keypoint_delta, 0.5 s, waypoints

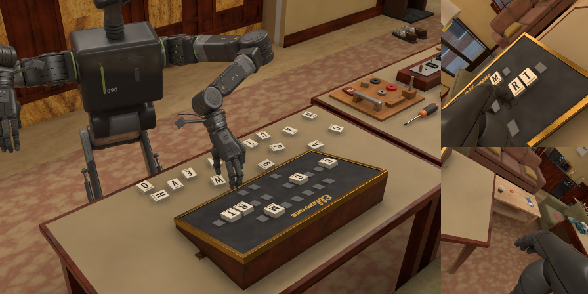R -570 779 1231, 0 100 0, 22 0 -97, 96, tips 15 -12 123, 21 106 124, 4 106 125, -13 107 122, -28 104 102. L 16 892 1189, 5 100 -7, -54 9 83, 68, tips 15 -6 124, 24 -88 125, 7 -89 126, -10 -40 66, -21 -39 60. Base. Camera 996, 0 55 83, 100 0 0

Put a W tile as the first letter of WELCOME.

R501501499499499502499500502 L482547595504493520473509513t500500500i500500500m500501500l500500500 B500500500
